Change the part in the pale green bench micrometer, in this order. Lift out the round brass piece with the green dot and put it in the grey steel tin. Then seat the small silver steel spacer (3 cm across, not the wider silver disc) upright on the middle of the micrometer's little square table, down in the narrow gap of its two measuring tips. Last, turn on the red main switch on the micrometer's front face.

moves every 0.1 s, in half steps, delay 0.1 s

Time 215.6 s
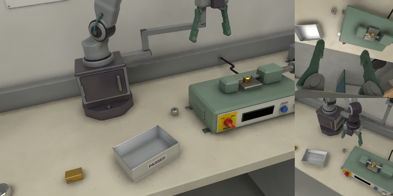C532 R542562427500600500597500526100

hold
R504502501500496500500
R510506504500490500496
R517510508500482500500
R524514513501474499497
R528518514501468499500
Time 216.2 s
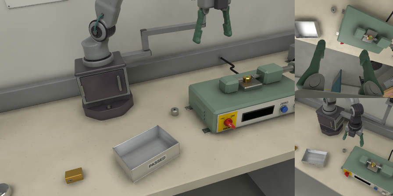C532 R544564428500600500594500535094

R533522515501464499496
R534522517500462497500
R534522517500462497497
R534522514500464497500
R534526517501464499497
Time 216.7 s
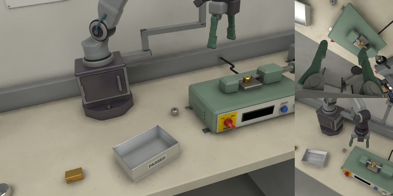C532 R553570433502600501576498565086

R534526517501462499500
R534526517499462499497
R534526517500464497500
R535528515500464497496
R534528514500462497500
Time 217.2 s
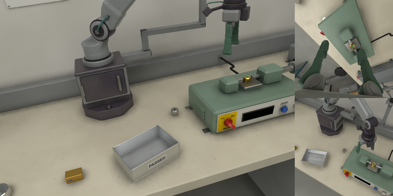C532 R563577437502600502549497587077

R534530517500462497497
R534530517500464497500
R534532517500464497497
R534532517500464497500
R534534517500462497497
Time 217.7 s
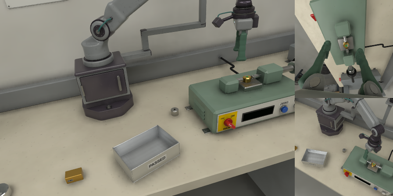C532 R572585441503600503516497599070

R533536515500464497500
R533536515500466497500
R530536513500470497500
R521538510500476497500
R516534507500484497500
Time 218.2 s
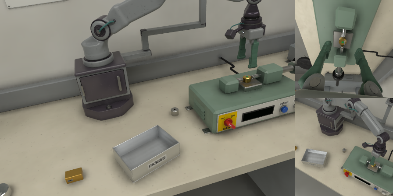C532 R580595445504600504485497599067

R508528503500492500497
R503518500500496500497
hold
hold
R500500500
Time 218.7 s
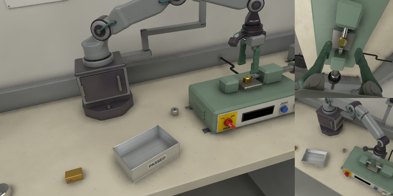C532 R582600446504600504478497598064

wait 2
R501506499500500500496
R501514499500500500491
R503520497
R500524497
R500526497
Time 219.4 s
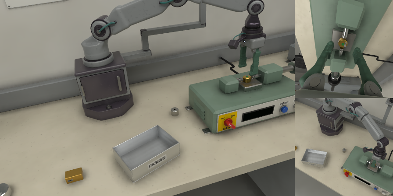C532 R582603445504600504478497598055

R501528499
R500526500
R500522500
R500518500
R500512500
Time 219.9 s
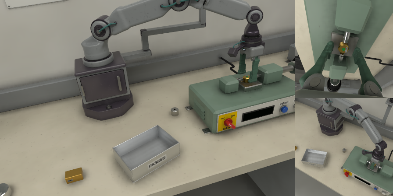C532 R582610445504600504478497598055

R500506500
hold
hold
R500500500500500500460
R500500500500500500460
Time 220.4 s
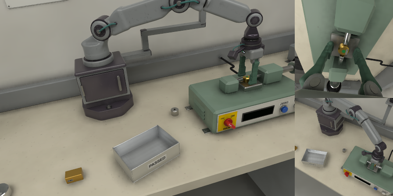C532 R582611445504600504478497598055

R500500500500500500460
R500500500500500500466
hold
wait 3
R500490500
R500478500
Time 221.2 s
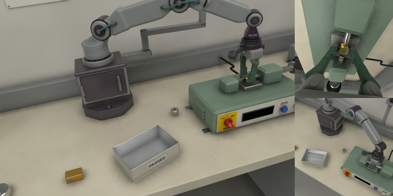C532 R582611445504600504478497598028

R500464500
R497454497500502500500
R484450490500504500500
R469452480500506500500
R452462469499510501500
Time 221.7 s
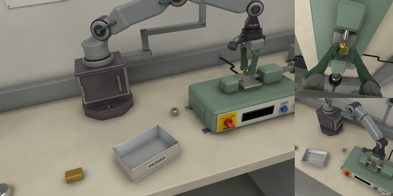C532 R581602444505600504480497598028

R435472458500514503500
R418486449500516503500
R409496444499518501500
R406506444497520503500
R406514444499520504500
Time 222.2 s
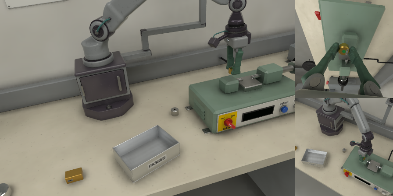C532 R562596433505600503493497600028

R406522444500518503500
R408528442500518503500
R408530442499520504500
R409528444497520503500
R408530445499518501500
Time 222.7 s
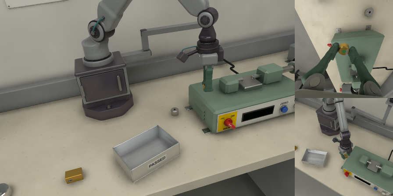C532 R536602417503600502511498599028

R409530444500518503500
R408530442499520504500
R409530444497518503500
R409530444499518501500
R411530445500518503500
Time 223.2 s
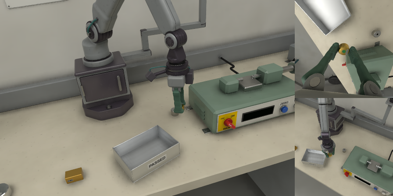C532 R511610402502600500529499596028

R414530448499518504500
R419532451499518504500
R432532458500514503500
R448532468499510501500
R466528480499506501500
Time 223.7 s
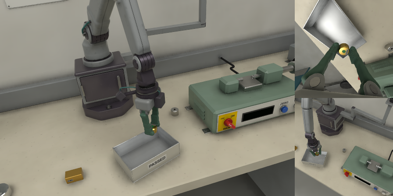C532 R489619389501600501544499590028

R482522490499504501500
R494512494
hold
hold
hold
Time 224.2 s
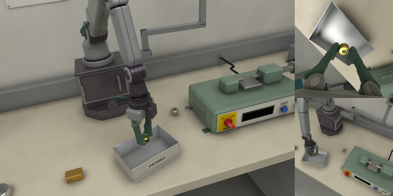C532 R484624387500600499547501588028

R500510500
R500520500
R500534500
R500542500
R500548500501500499500
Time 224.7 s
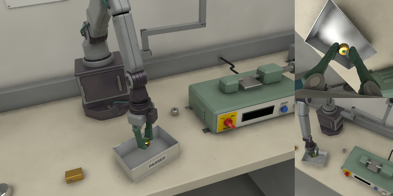C532 R484629387500600500547500588028

R499546499
R499538499
R500528500
R501518501
R500510500
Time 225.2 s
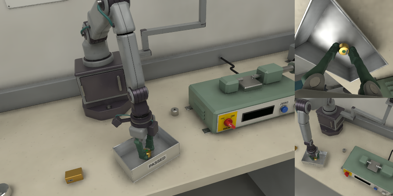C532 R484640387500600500547499588028

hold
R500500500
hold
hold
R500502500501500501522
hold
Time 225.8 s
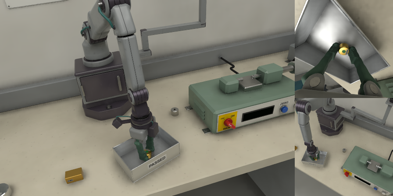C532 R484640387500600500547500588028

hold
hold
hold
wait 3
R500488500
R500472500
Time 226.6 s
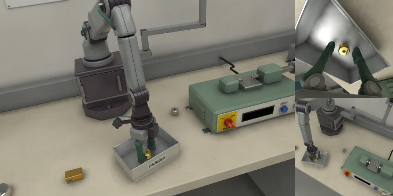C532 R484641387500600501547499588050

R501456501
R501446504500498500500
R509442517500494500500
R517444531500488500504
R526454551500480500500
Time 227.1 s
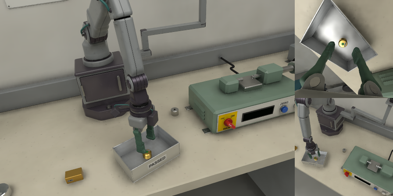C532 R485629388500600500545500589050

R534468568500474500505
R540480582500470500500
R544490589500468500503
R544500592500466500500
R544506592501466499504
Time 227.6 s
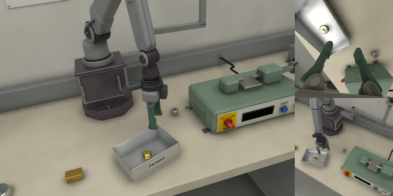C532 R494621407500600499522501598061

R544512592501464499500
R544514589501466499503
R543518588501468499500
R540520582500470500500
R531522568500474500500
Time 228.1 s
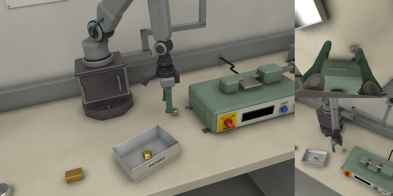C532 R506624431501600500490500599068

R526524551500480500500
R516522530500488500500
R509518514
R504510504
hold
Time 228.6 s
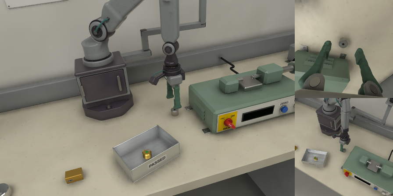C532 R512630443500600500474500597068

hold
R501510499
R501520499500500500495
R501528499
R501532499500500500493
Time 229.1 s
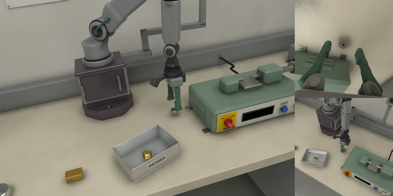C532 R512632443500600500474500597066

R501534499
R500530500
R500522500
R500516500
hold
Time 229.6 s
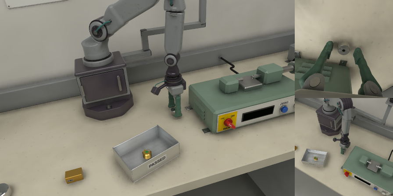C532 R513640443500600500474500597059

R500502500501500501497
hold
R500500500500500500460
R500500500500500500460
R500500500500500500460
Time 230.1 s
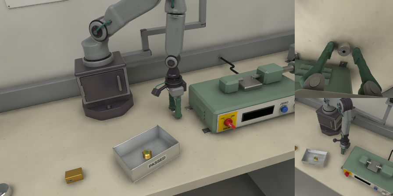C532 R513641443500600500474500597046

R500500500500500500469
hold
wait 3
R500490500
R500476500
R506456500
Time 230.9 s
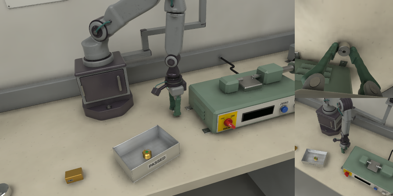C532 R513640443500600500474500597031

R513440499
R520428500
R527422501
R540418503
R551416503
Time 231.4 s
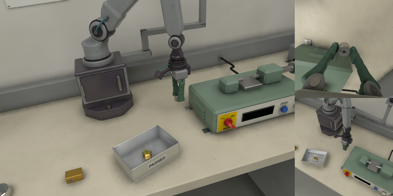C532 R518622443500600500474500597031

R562420503
R574428503501500499500
R582440502
R592448504
R595458504
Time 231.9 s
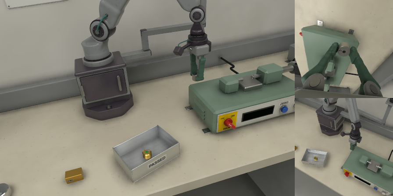C532 R537602444500600501474499597031

R598466504
R598478504
R598488504
R591496502
R579500502501500496500
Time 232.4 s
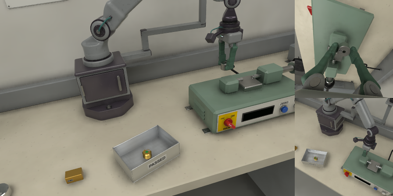C532 R563596444499600501474499597031

R574504503
R562510503
R555518501
R541524501
R523528500500500500500
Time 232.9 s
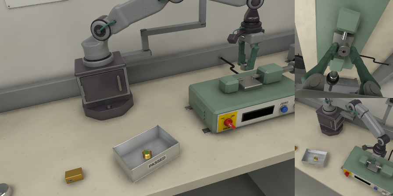C532 R580599445500600502474499597031

R511526500
R504522499
R501512501
R500504500
R500500500
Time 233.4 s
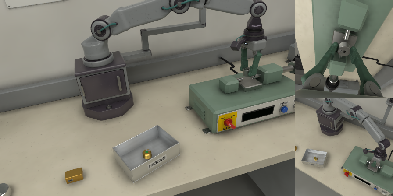C532 R582604445500600502474498597031

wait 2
R500500500
R500504500
R500510500
R500516500
R500518500
R500518500
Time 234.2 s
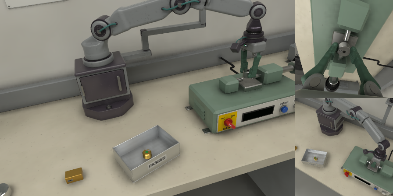C532 R582607445500600502474498597031

R501516499
R503514500
R500510500
R500506500
R500504500
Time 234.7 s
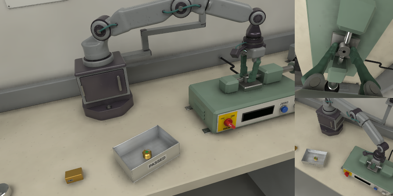C532 R582611445500600502474498597031

hold
hold
R500500500
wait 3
R500500500500500500529
hold
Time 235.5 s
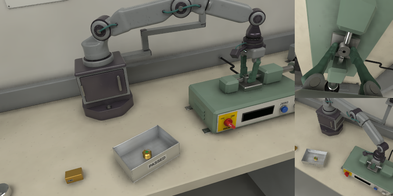C532 R582611445500600502474499597031

hold
hold
hold
hold
R500490500
R500478500
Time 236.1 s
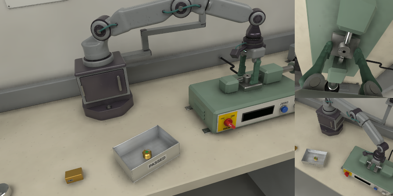C532 R582611445500600502474499597060

R499466499500498500500
R497458494500494500500
R493456487500486500500
R489462480500480500500
R486474472500472500500
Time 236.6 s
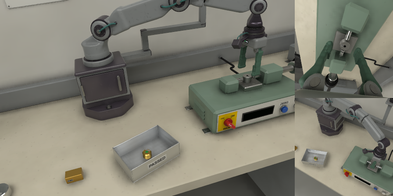C532 R581601443501600502467499594060

R483484466500466500500
R481492465500464500500
R480494463500464500500
R480496463500464500500
R480498463499464499500
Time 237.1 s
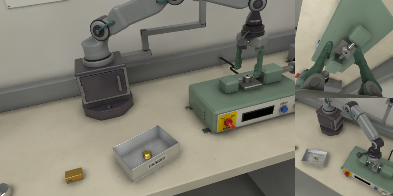C532 R576597434500600502439499579060

R481500465499462499500
R480502463499462501500
R480506463499462501500
R480508463500464500500
R483512463500464500500
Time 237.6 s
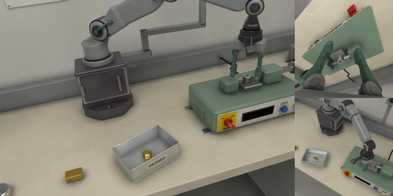C532 R571598424500600501415499553060

R481516462499462499500
R480520463499462499500
R480520463500464500500
R481520465499464501500
R481520465499462501500
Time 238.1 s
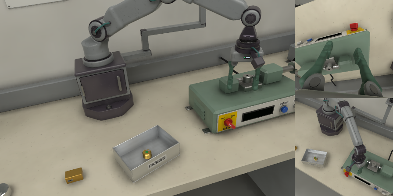C532 R565603414500600501402500521060

R481522465500462500500
R480522463500464500500
R481522465500466500500
R481526468500466500500
R486538477500472500500
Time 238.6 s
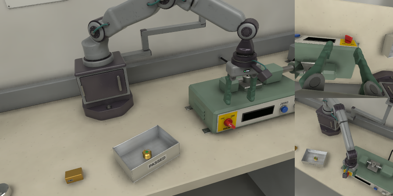C532 R560609404500600501401500487060

R487552487499480499500
R492560497499488499500
R496564504
R500556506
R500546506
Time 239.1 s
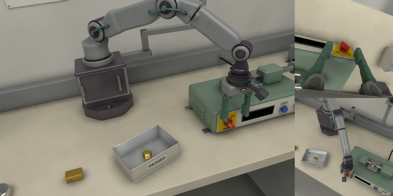C532 R558624403500600500403500474060

R501532504
R500522503
R501510501
R500504500
hold
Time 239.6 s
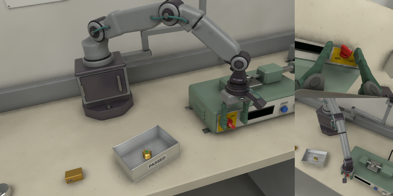C532 R558630403500600500403500474060

hold
R504498501
R508498503
R511496503
R511492503
R513490501
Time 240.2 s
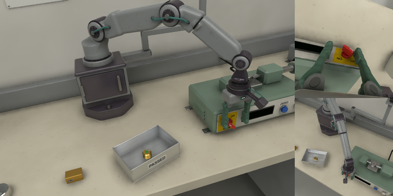C532 R559630404500600500403500474060

R514488503500500500500
R517490503
R518494504
R517498506
R516500504
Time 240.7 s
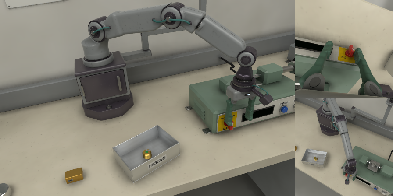C532 R563628404499600500403499474061

R513502504
R511502503
hold
hold
R501492499
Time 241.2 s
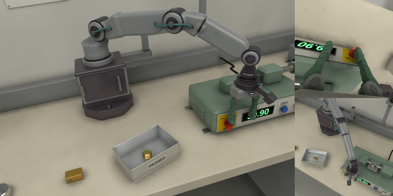C532 R565628405499600500403499474061

R500480497500498497507
R494462492
R493444487499500499521
R493424484
R494412480500500500515
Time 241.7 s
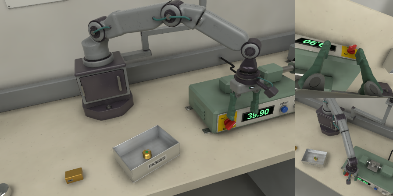C532 R564620404500600500404500473079

R496412479
R496420482500500500509
R497436486
R499454490
R500478494
